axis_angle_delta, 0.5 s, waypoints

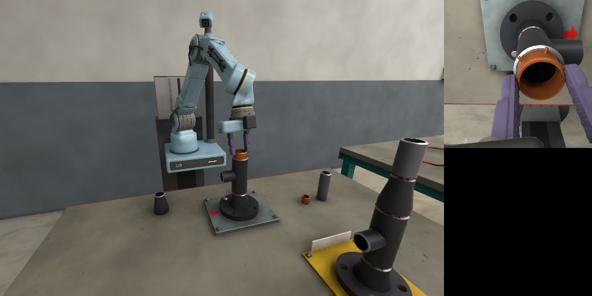R 645 119 214, 22 4 -98, 18 -98 0, 39. Base. Camera 1163 -113 406, -91 28 -32, 29 96 0

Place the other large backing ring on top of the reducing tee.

position: 0.0 0.0 -0.4; rotation: -0.59 0.65 0.47 0.1; gripper: 5.3
base: 0.0 0.1 0.0
